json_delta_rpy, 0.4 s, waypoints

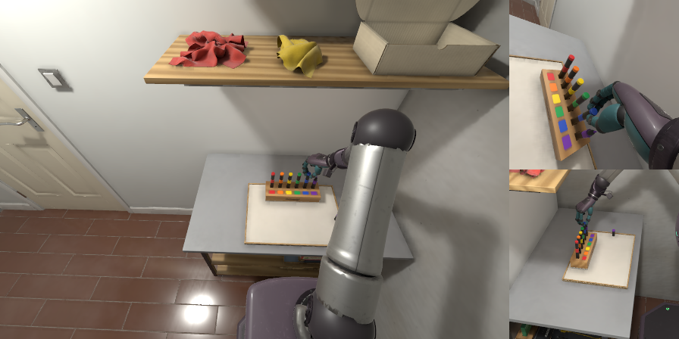R 609 -73 163, 5 6 -100, 70 71 8, 8, tips 15 36 124, 24 59 125, 7 59 125, -10 43 56, -22 42 51. Base. Camera 21 155 867, 65 2 -76, 3 -100 0

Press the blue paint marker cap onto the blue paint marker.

{"arm": {"position": {"x": 0.0, "y": 0.2, "z": -7.7}, "grip": 0.00, "thumb": {"thumb_x": 1.3, "thumb_y": 16.6, "thumb_z": -6.1}, "index": {"index_x": -1.5, "index_y": -7.9, "index_z": -2.7}, "middle": {"middle_x": -0.5, "middle_y": -8.1, "middle_z": -3.3}, "ring": {"ring_x": -0.3, "ring_y": -0.6, "ring_z": 0.3}, "little": {"little_x": 0.6, "little_y": -0.4, "little_z": 0.3}}, "base": {"forward": -0.1, "left": 0.0, "turn_left": 0.0}}
